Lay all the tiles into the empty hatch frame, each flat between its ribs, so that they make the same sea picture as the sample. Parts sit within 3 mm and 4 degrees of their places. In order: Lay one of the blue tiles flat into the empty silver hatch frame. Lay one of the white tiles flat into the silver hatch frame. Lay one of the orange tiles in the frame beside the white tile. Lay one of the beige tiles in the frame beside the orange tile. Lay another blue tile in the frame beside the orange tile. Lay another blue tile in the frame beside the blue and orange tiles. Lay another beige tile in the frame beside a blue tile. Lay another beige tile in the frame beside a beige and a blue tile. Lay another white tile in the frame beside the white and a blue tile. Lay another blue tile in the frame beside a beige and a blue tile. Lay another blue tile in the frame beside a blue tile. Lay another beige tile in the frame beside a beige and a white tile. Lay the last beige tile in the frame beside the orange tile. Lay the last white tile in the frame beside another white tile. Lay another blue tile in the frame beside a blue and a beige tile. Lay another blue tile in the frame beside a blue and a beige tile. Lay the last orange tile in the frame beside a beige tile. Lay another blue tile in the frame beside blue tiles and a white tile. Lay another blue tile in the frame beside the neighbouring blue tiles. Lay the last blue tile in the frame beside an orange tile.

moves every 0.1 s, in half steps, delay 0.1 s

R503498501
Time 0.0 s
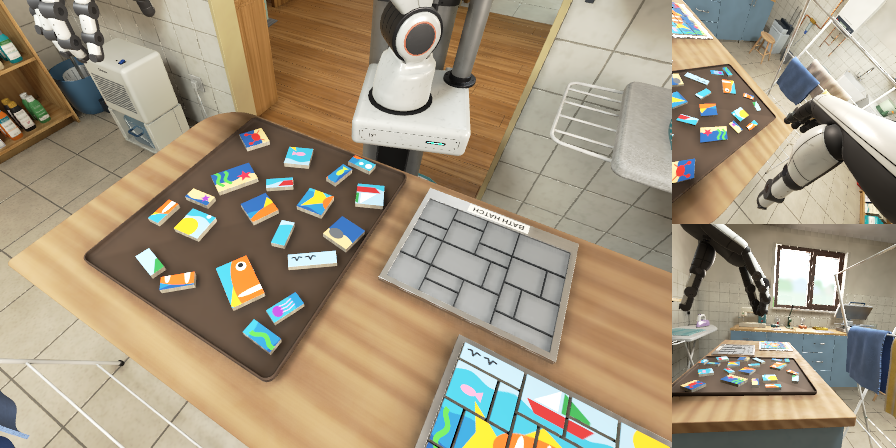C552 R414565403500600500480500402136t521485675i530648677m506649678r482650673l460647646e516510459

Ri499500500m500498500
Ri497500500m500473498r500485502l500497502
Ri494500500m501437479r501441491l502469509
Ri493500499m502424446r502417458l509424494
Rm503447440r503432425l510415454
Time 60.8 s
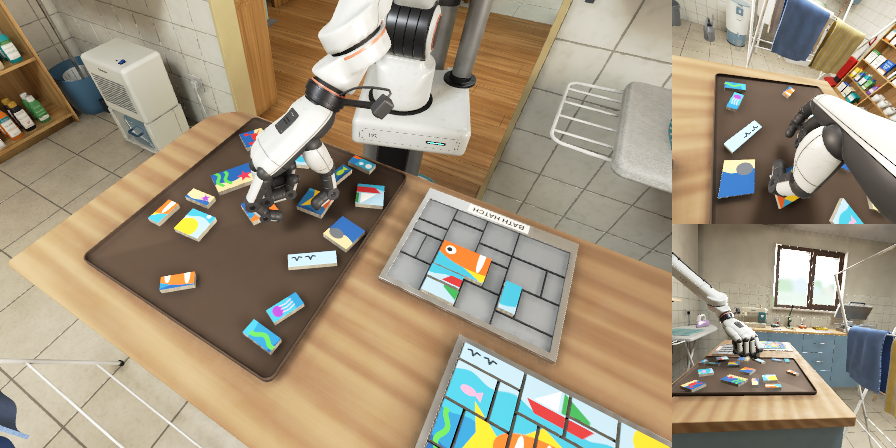C552 R482622352508598484409501459030t523531657i523603659m509562605r486557593l469555584e542505459

R444498526499484503500
R451498523499488503500
R456502520499490503500
R465508515498492501500
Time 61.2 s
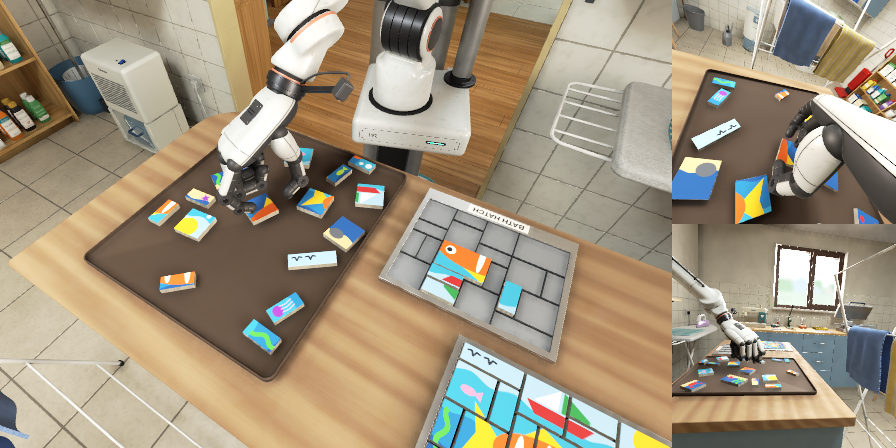C552 R471623357509598485415500448030t523531657i523603659m509562605r486557593l469555584e541505460

R473510514500494500500
R482510509
R489510505499498503500
R497510504
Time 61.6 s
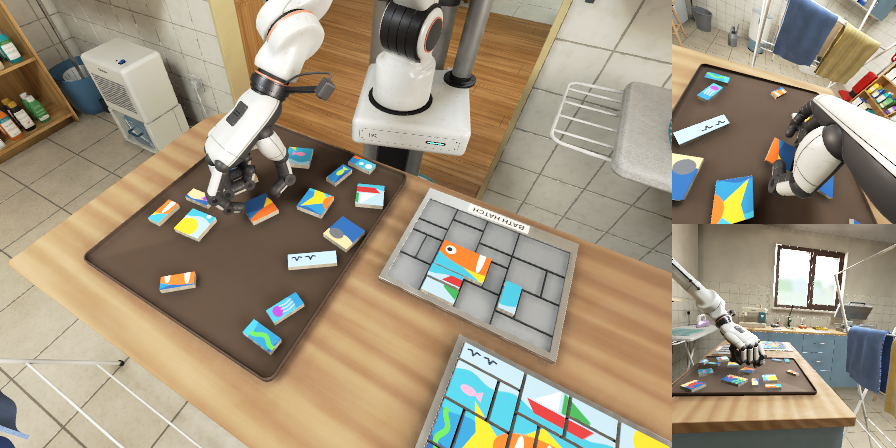C552 R465625359510598485417500444030t523531657i523603659m509562605r486557593l469555584e538505458

R499508503
hold
hold
R501498502
hold
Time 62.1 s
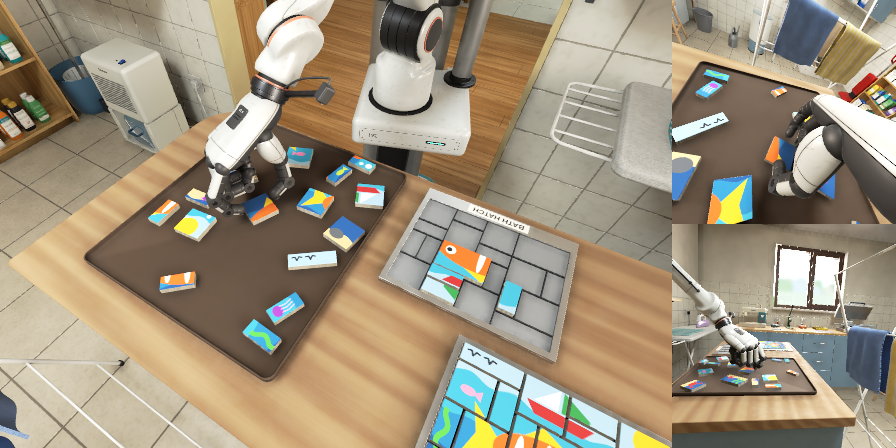C552 R465627359509598485417499444030t523531657i523603659m509562605r486557593l469555584e538505457

hold
hold
R503500501
hold
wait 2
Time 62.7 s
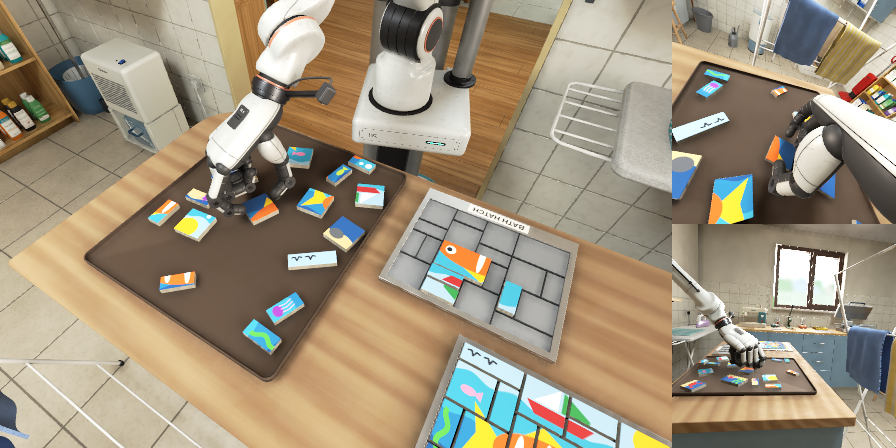C552 R465627360509598485417499444030t523531657i523603659m509562605r486557593l469555584e538505457

R500504500
R502508499500502500500
R502512499
R500510500
R501508502
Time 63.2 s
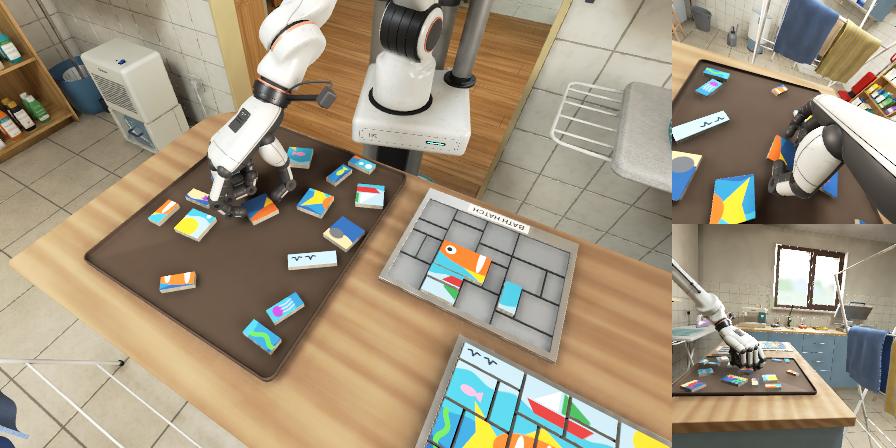C552 R466628359509598485417499445030t523531657i523603659m509562605r486557593l469555584e537505456

R501506502
hold
hold
Rt501503497i501497497
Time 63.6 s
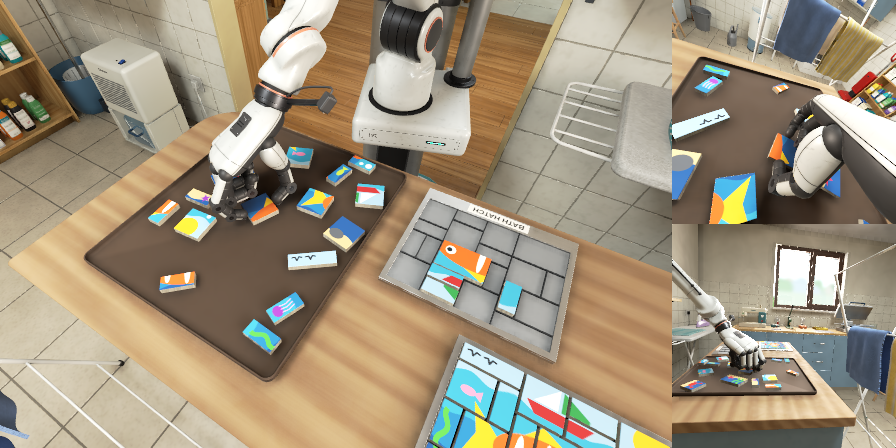C552 R466630359509598485417499445030t523531657i523603659m509562605r486557593l469555584e536505456

Rt501505497i501495497
hold
Rt499498502i500499500
Rt500503500i501495498m500500498r500500499l501500499
Rt500508499i501491497m500499495r500500496l501501496
Rt501512497i502489496
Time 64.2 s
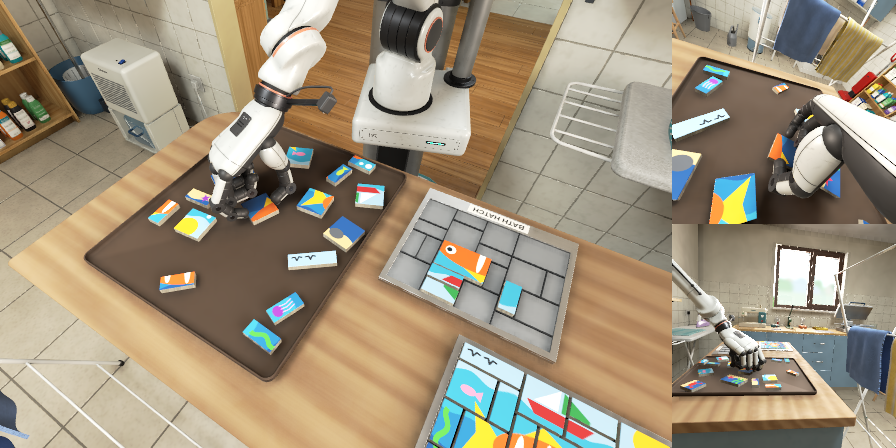C552 R466630359509598485417499445027t523532656i523600656m509562605r486557593l470555584e536505456

Rm500500495r500500496l501501496
Rt501512496i502488496m500500495r500500496l501501497
Rm500500496r500501496l501501497
Rm500500496r500501496l500501497
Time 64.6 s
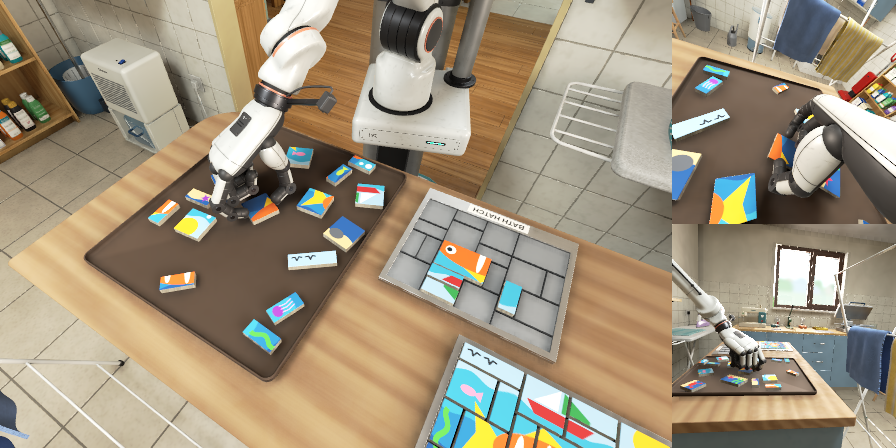C552 R466630359509598485417499445027t523533656i524600656m509562598r486557588l470557579e536505456

R500498500m500500496r500501496l500501497
R500484500m500500496r500501496l500501497
R501472502m500501496r500501496l500501497
R504466500
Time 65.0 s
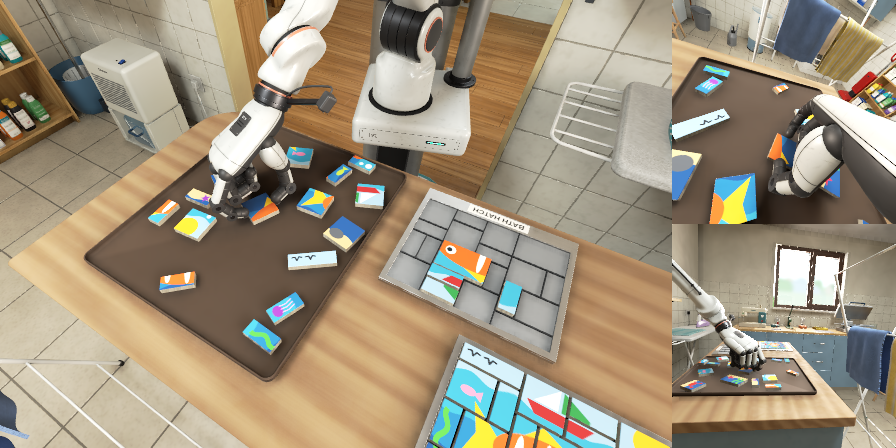C552 R466629359509598485417499445027t523532656i524599656m509562593r486558583l470558575e537505456

R513470498500502500500m500502498r499502498l500501498
R527476495502504499500
R540482495502504499500
R553488493500506500500
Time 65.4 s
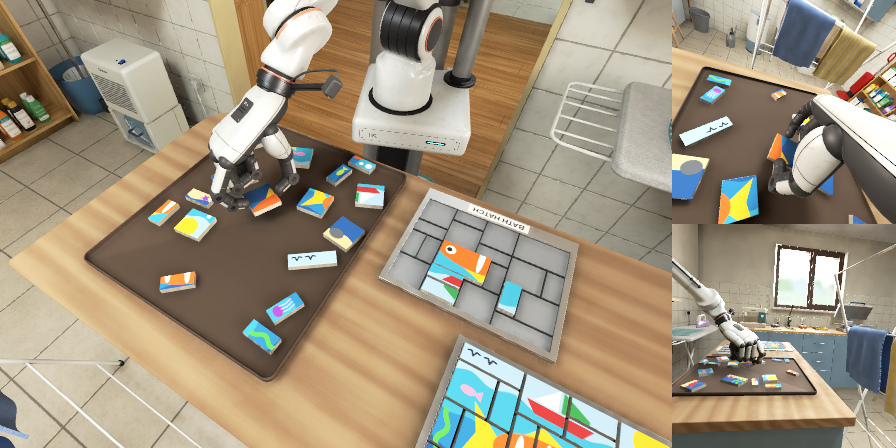C552 R469623359509598485416499446028t523532656i524599656m509564589r486560580l469560572e540505460

R560494490500510500500
R568498488499512498500
R572500488499512498500
R583500487502516499500
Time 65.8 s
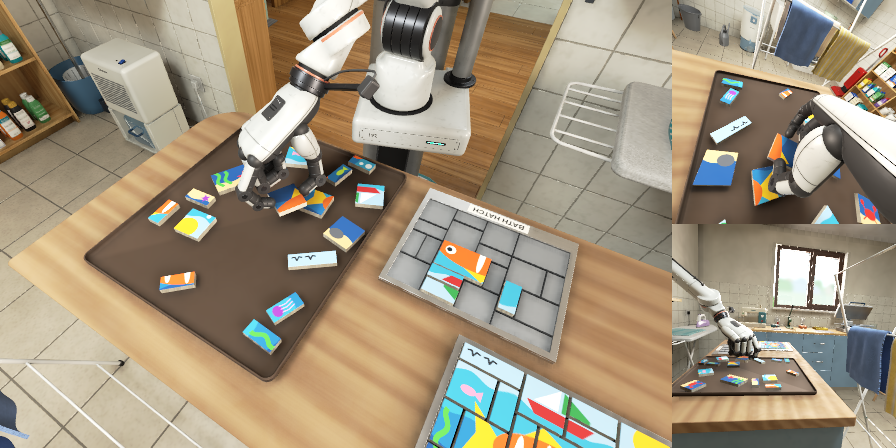C552 R481621356508598484412499453028t523532656i524599656m509564589r486560580l469560572e544504465

R593500484502522499500
R601500482501526497500
R607502481501530497500
R613502480501536497500
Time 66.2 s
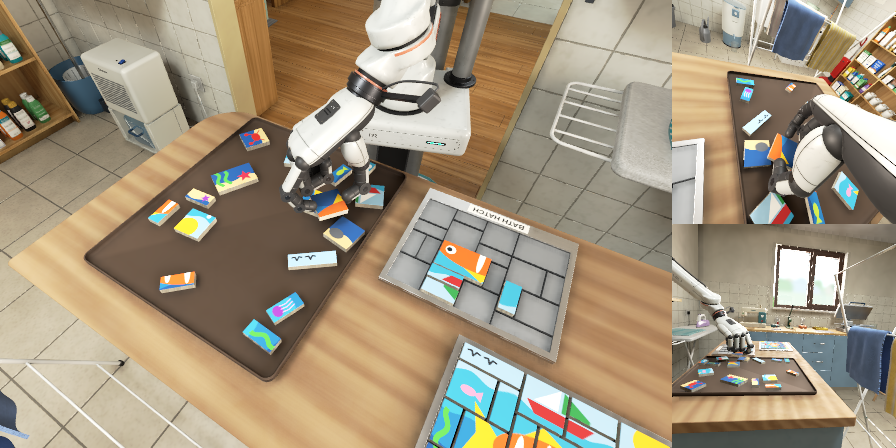C552 R498621353505598483406498465028t523532656i524599656m509564589r486560580l469560572e545504466

R615502480501540497500
R613502480503542496500
R613502480502546495500
R615504480502550495500
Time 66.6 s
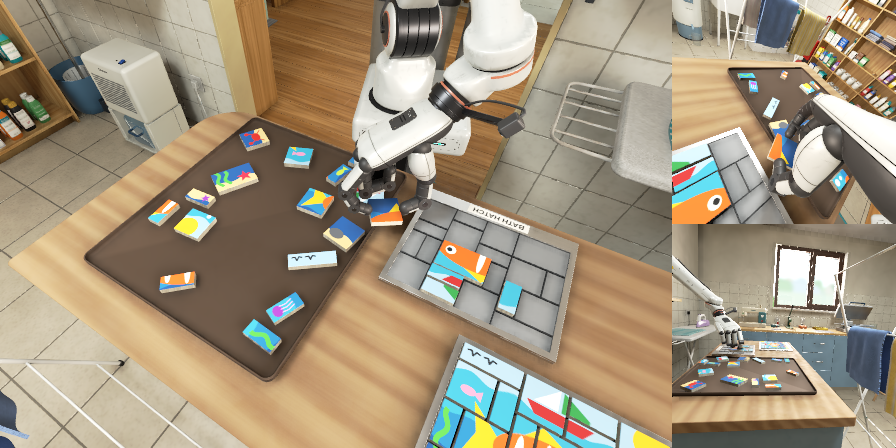C552 R526620348498598481400498498028t523532656i524599656m509564589r486560580l469560572e547505454

R612506481502552495500
R599510483502548495500
R580512486502542495500
R556512492503530496500
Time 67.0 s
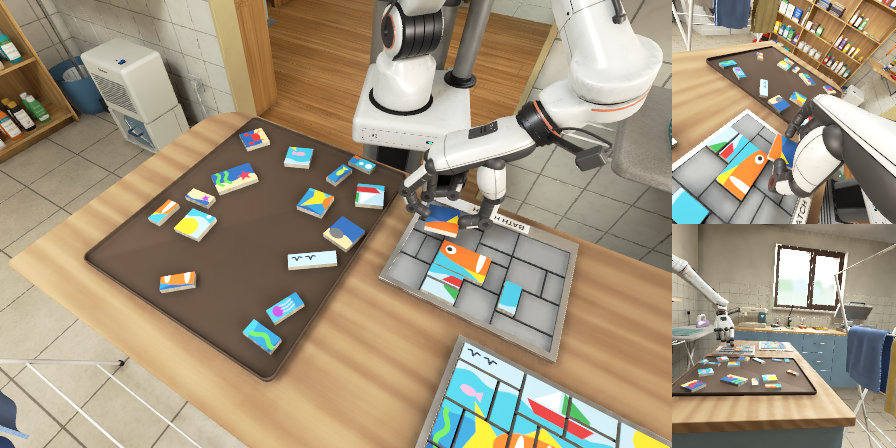C552 R550621344492598482406499535028t523532656i524599656m509564589r486560580l469560572e557511435

R531512495503518496500t501513496i501489497r500501499
R513512498502508495500
R503510501
R499506503
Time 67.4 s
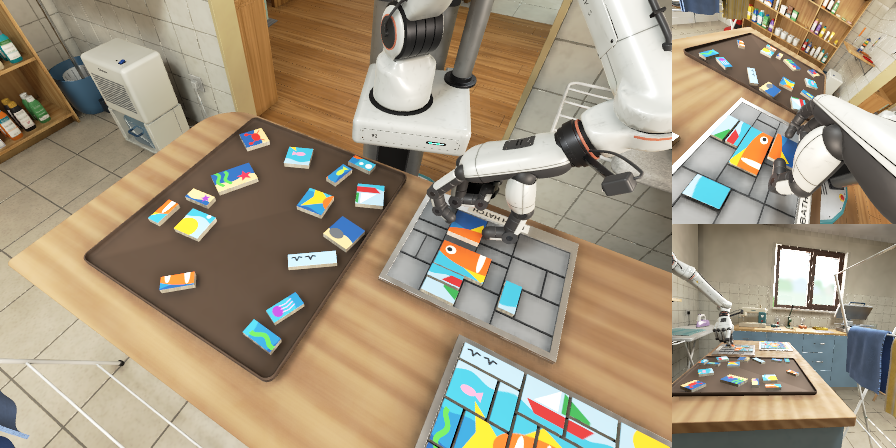C552 R558624343489598484413499550028t524533656i523600657m509564589r486561579l469560572e562516426

R499504503
hold
hold
hold
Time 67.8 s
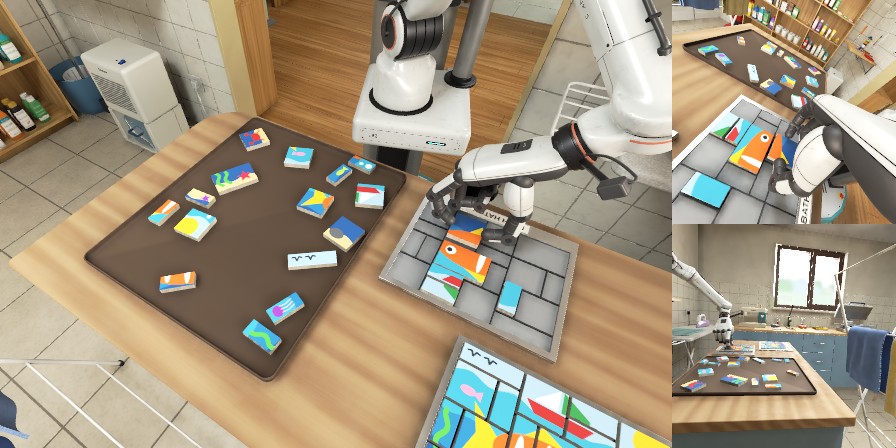C552 R558625343491598485413500550027t524533656i523600657m509564589r486561579l469560572e562516426

hold
hold
R496498502
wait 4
R497502504
R497508504498500501500
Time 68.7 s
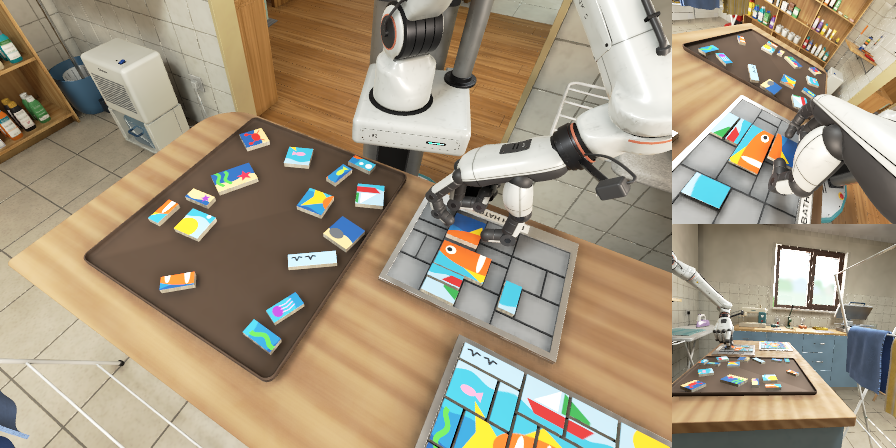C552 R558625343491598485413500550027t524533656i523600657m509564589r486561579l469560572e561516426

R497510504
R499508503
R498508501
R498506501
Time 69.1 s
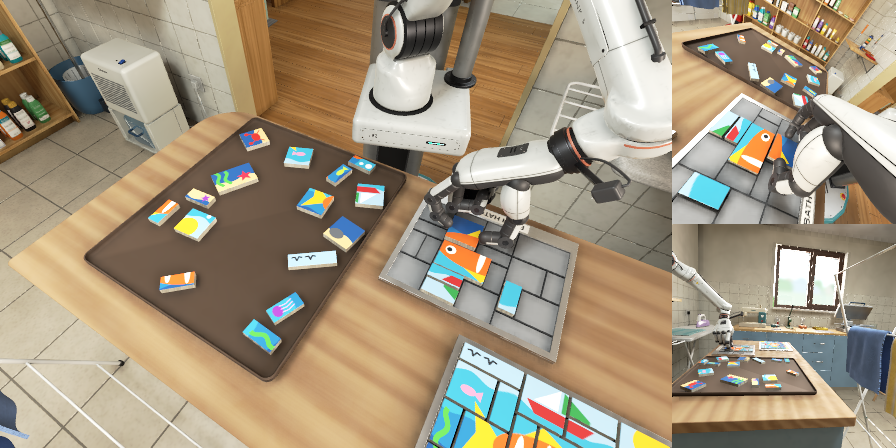C552 R558628343491598484413500550027t524533656i523600657m509564589r486561579l469560572e562516425

R497504504
hold
hold
hold
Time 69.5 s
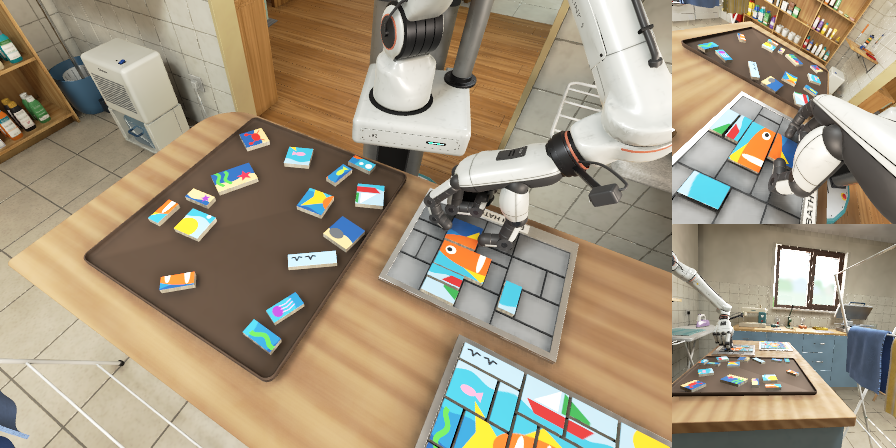C552 R558629343491598484413500550027t524533656i523600657m509564589r486561579l469560572e562516425

hold
R499500503t500506498i501494498
Rt500501500i500499500
R498494501t500499501i500501500
R498484501t498499502i500502500
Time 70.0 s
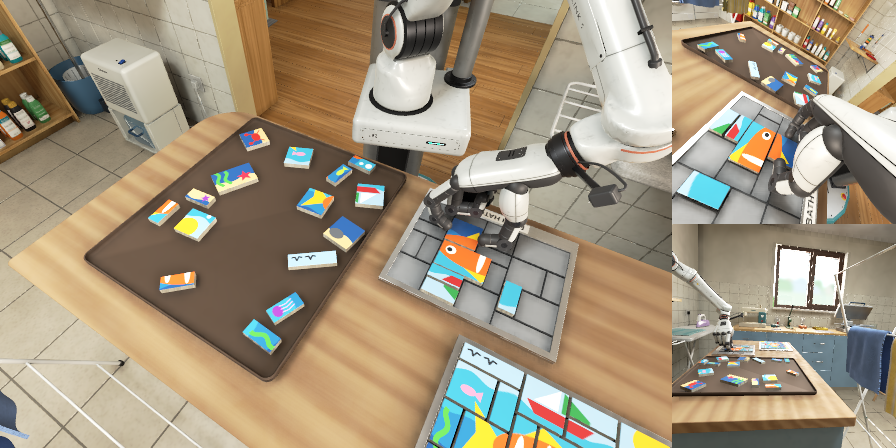C552 R558629343491598484413500550028t524533656i523600657m509564589r486561579l469560572e562516425

R498480501t499499502
Rt500499501i499503502m500498506r500499502l500499502
Rt500500499i499502502m500497510r500497509l501497507
Rt500499499m500498511r500498507l501498505
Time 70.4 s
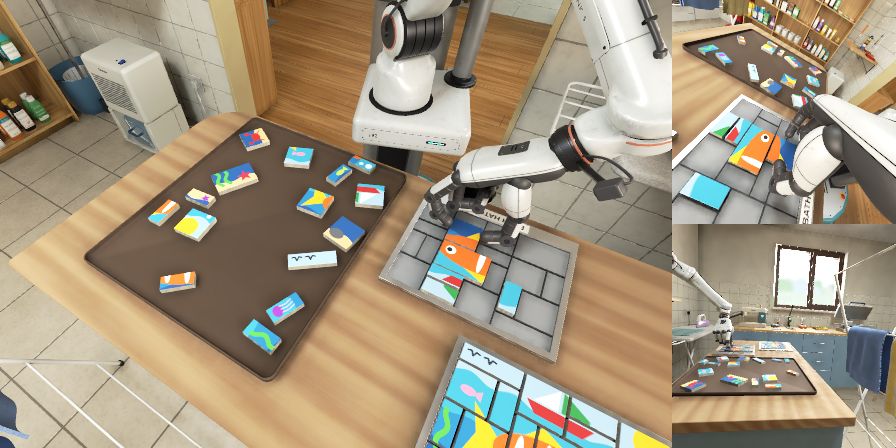C552 R558626343491598484413500550030t523531658i523602658m509563591r486561580l469560572e561516426

R499498503m500500509r500499504l501498507
Ri500499500r500498505l501499506
Rm500501503l501499505
R499498503r500499504
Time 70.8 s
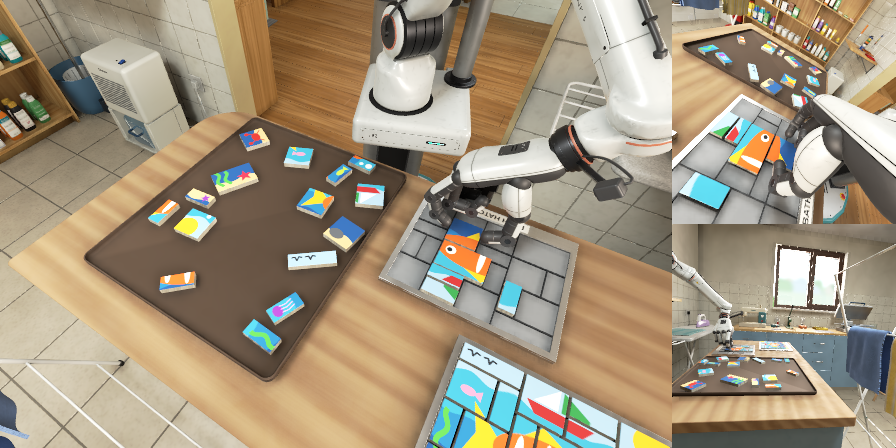C552 R558626343491598484413500550030t523531657i523603659m509561604r486557588l469556581e562516426

Rm500500501r500500503l500500501
Rr500501502
Rr500501502
hold
R497498504t501503497i501498497
R490492507t501508497i501492497
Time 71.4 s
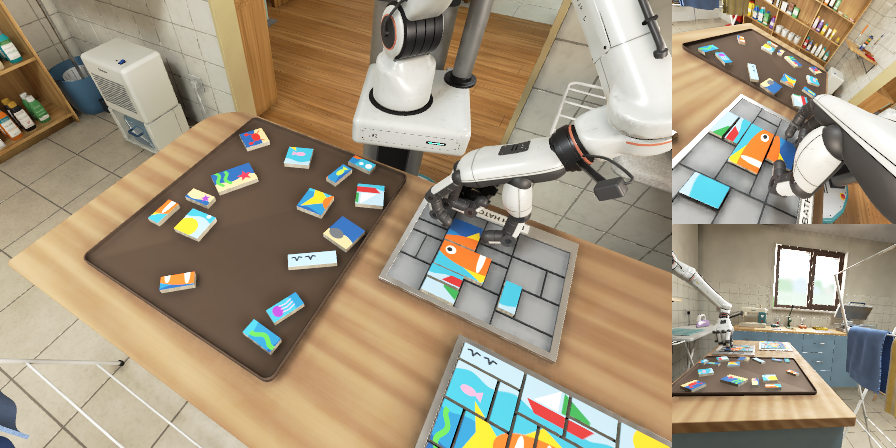C552 R558626343491598484413500550030t523530657i523602659m509562605r486557594l469556584e562516426

R480484514500502500500t501508499i501493499
R463484528500504500500t500502499i500498499m500500499r500500499
R444486540500506500500t500496500i500499500m500500501r499500500
R428488552500508500500t501501500i501495500m500500501
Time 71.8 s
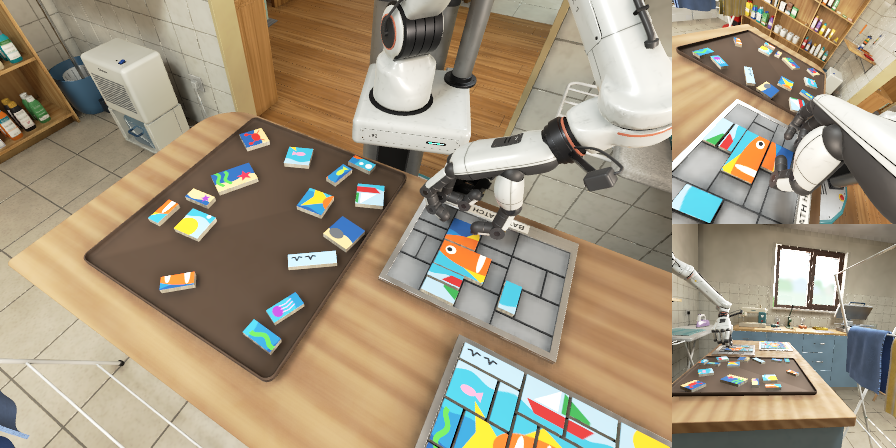C552 R554624346491598484414500551019t523538655i524596656m509562605r486557594l469556584e559514429

R420488559500508500500t501505500i501496500
R415492561500508500500i501496500
R413496562501510502500t500504500i500498500r501500500
R414498564503512501500
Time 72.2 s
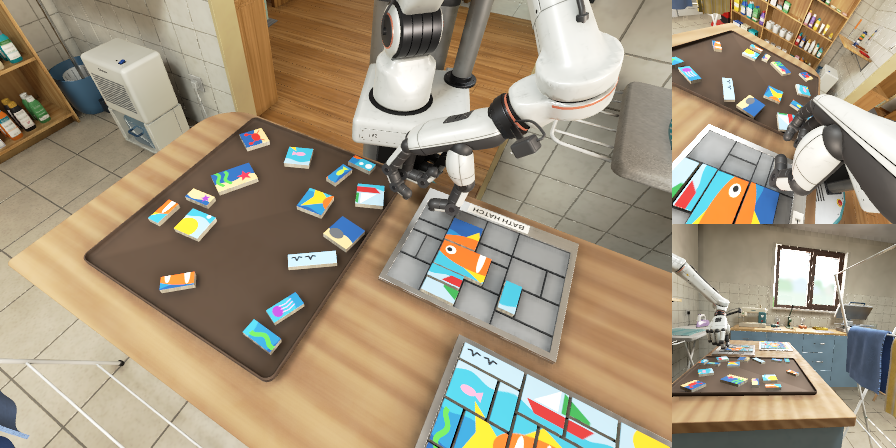C552 R539622356491598484417501555016t524539655i525592656m509561606r485557594l469556584e552508441

R412500565503510501500t500498500
R413502562501510502500t500503498i500494498m500500497r500500498l501500499
R415504561502510504500t500501500i500499500m500501500r499500500l501499501
R424508554502510504500t500502499i500498499m500501500l501500500
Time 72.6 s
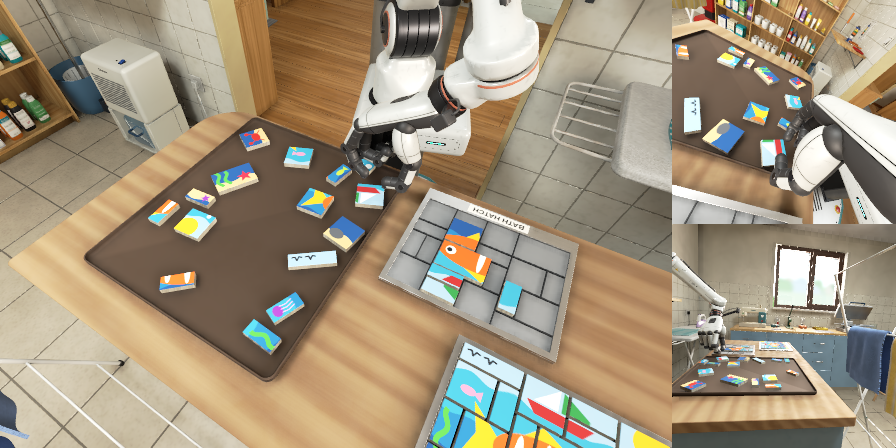C552 R518622372490598485421502562013t524541654i525590656m509561605r486557593l470556584e546505453

R439512544t500500501i500502501m500500502r500500501l500500501
R459512530501504502500m500500501
R476512519501504502500
R488510508
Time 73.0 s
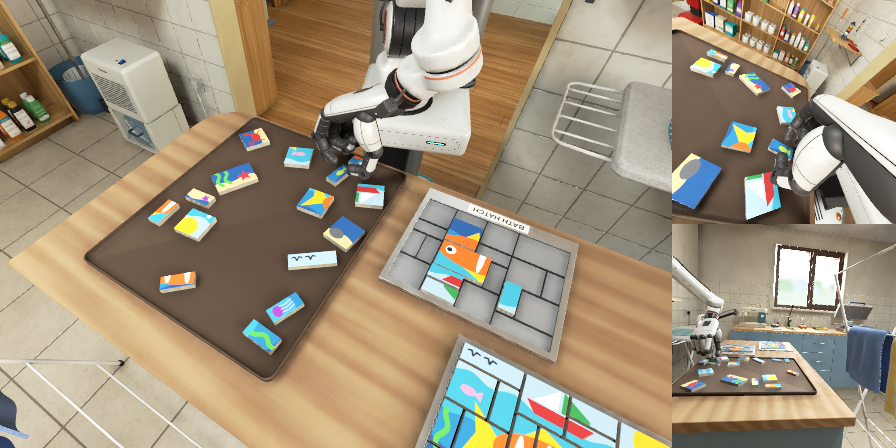C552 R504625382490598486424502565011t524543654i525590657m509562605r486557594l470556585e545505459

R495508503
hold
hold
hold
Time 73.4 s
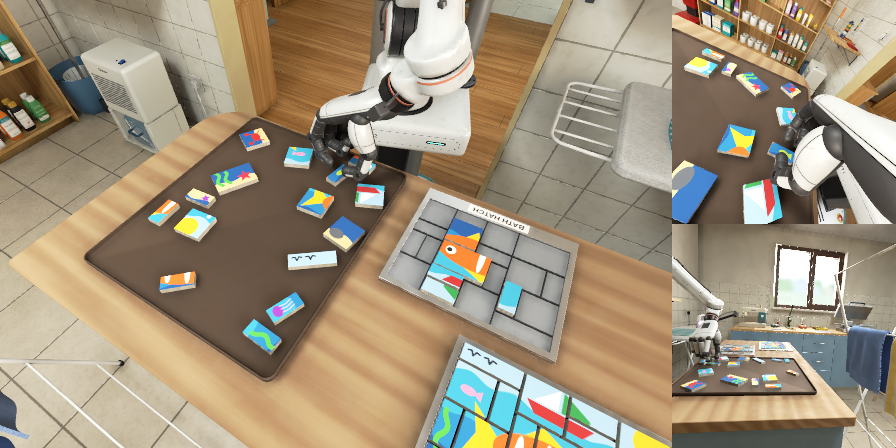C552 R503627382489598486425501566012t524543655i525590657m509562605r486557594l470556585e544505458

hold
hold
R500500500
hold
R500500500
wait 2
R500504500
R500510500500502500500
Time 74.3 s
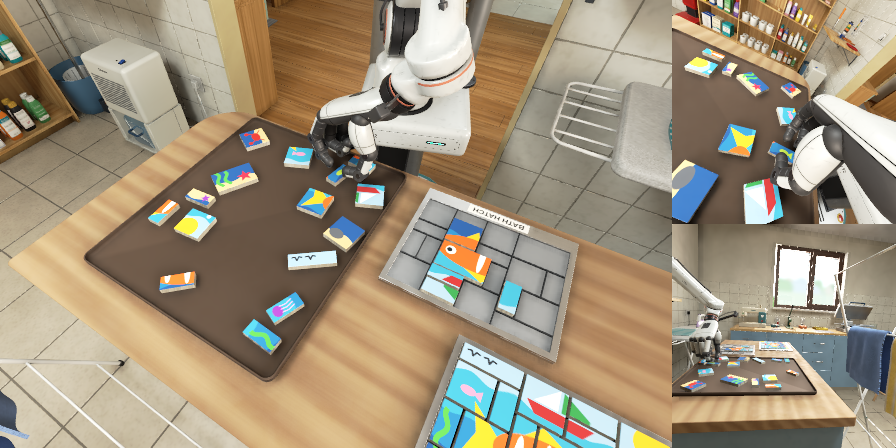C552 R503627382488598486425500566012t524543655i525590657m509562605r486557594l470556585e544505457

R500512500
R498512501
R499510503
R499506503
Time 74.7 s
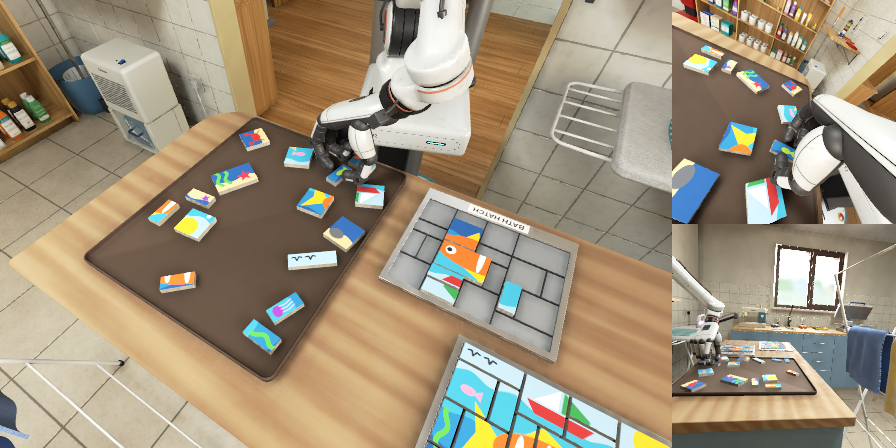C552 R503629382488598486425500567012t524543655i525590657m509562605r486557594l470556585e544505455

R500502500
hold
hold
Rt500503500i500497500
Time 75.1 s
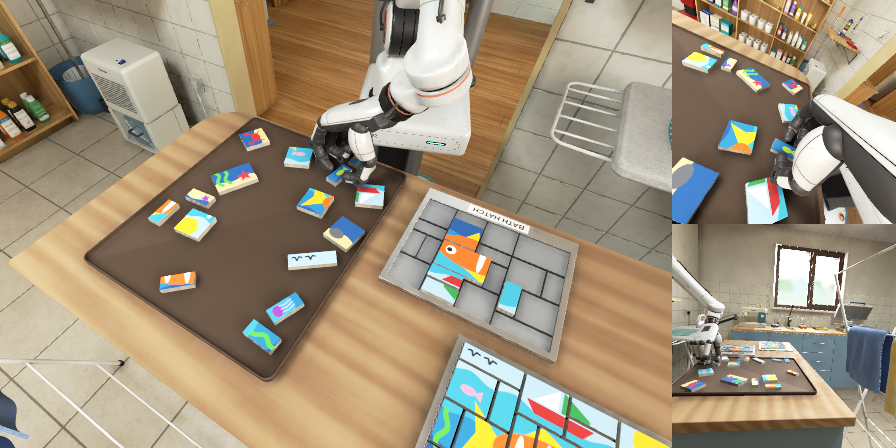C552 R503630382488598486425500567012t524543655i525590657m509562605r486557594l470556585e544505454

Rt500505500i500495500
Rt500505500i500495500
Ri501495500
Rt500500499i500498499
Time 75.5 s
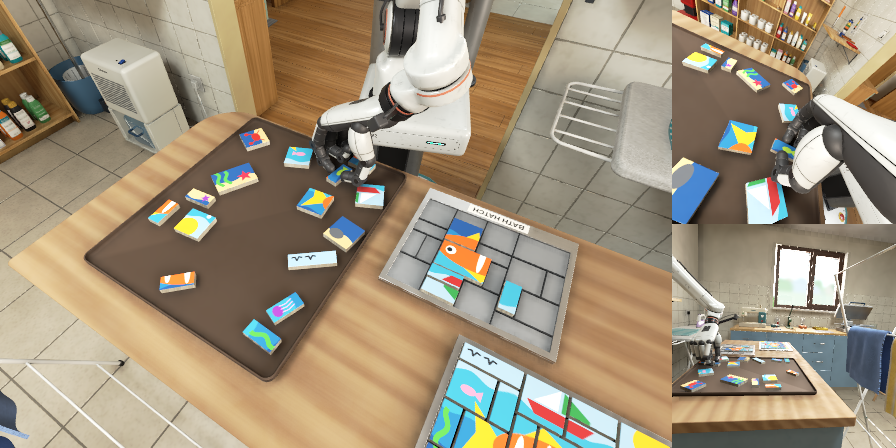C552 R503630382488598486425500567006t524546655i525587657m509562605r486557594l470556585e544505454

Rt501503498i501495497m500500497r500501497l501500497
Rt501507496i501492495m500499495r500500496
Rt501508496r500500496l501501496
Rt501510496i502491496m500500495r500500496l501501496
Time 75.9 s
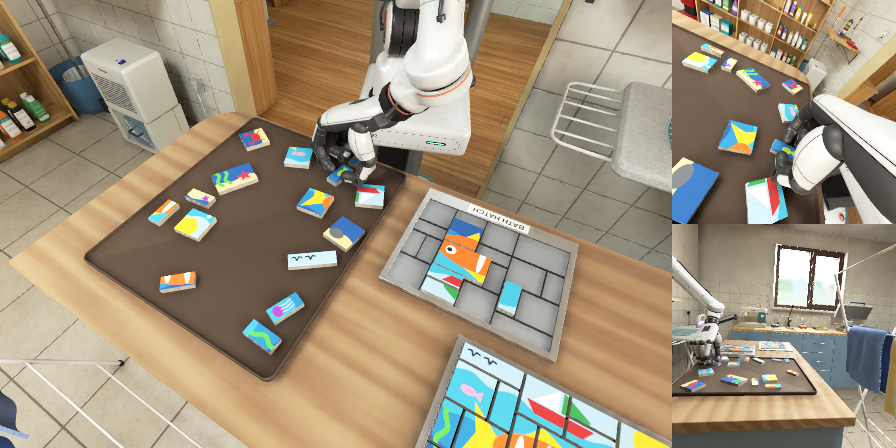C552 R503630382488598486425500567007t525545655i525585656m509561602r486557591l470556582e544505454

Rm500500495r500500496
Rm500500496r500501496l500501497
Ri501491496m500500496r500501496l500501497
Rm500500496r500501496l500501497
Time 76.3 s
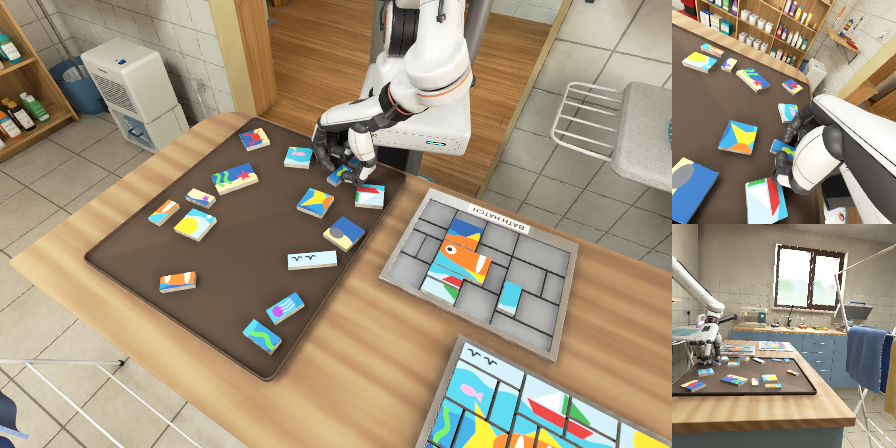C552 R503630382488598486425500567006t525546655i526585657m509561596r486557586l470557578e544505454

R498498501m500500496r499501496l500501497
R498484501m500501496r499501496l500501497
R500470500
R505466497500494500500m500502498r500502498l500501498
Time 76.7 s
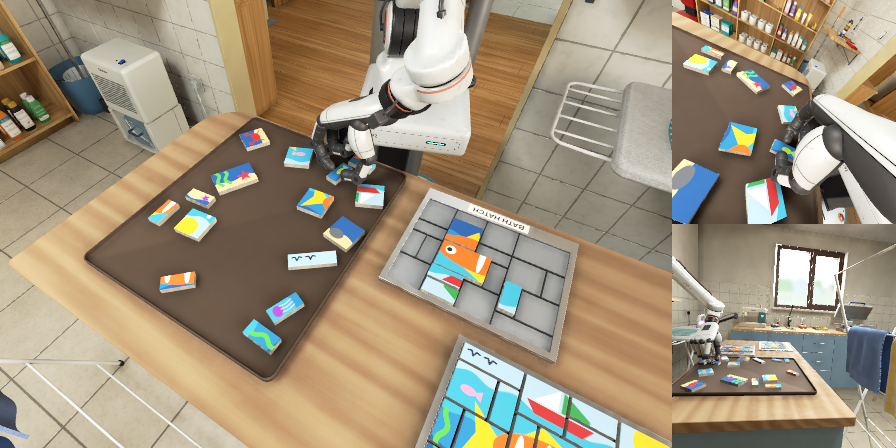C552 R503628382488598486425500567007t525546655i525585657m509562591r486559581l469559573e544505455

R512472492500486500500
R520476483500474500500
R532482475500460500500
R543488465500446500500
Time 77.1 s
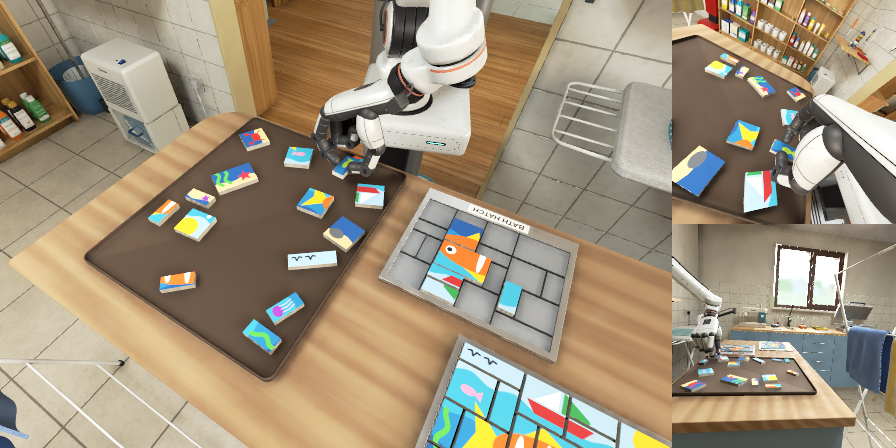C552 R505623380490598485418500558007t525546655i525585657m509563589r486560580l469560572e545504461

R550492457500436500500
R555496454500432500500
R555500454497432499500
R555500454497430499500
